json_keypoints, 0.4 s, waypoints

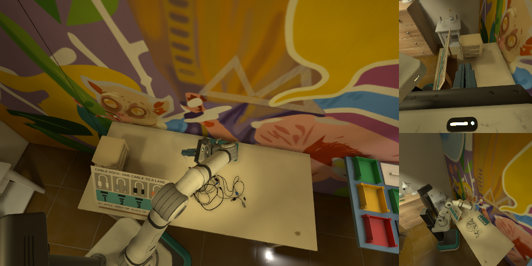R 529 131 1165, -41 78 -47, 88 47 0, 1. Base. Camera 173 -166 2194, 41 26 -87, 62 -78 6
{"arm": {"points": [578.2, 36.6, 1220.6, 519.2, 125.5, 1164.6, 538.1, 135.5, 1164.5]}, "base": [0.0, 0.0, 0.000]}

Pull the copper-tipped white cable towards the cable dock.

{"arm": {"points": [578.0, 36.7, 1220.7, 519.6, 125.9, 1164.7, 537.3, 135.2, 1164.7]}, "base": [-0.8, 0.0, 0.000]}
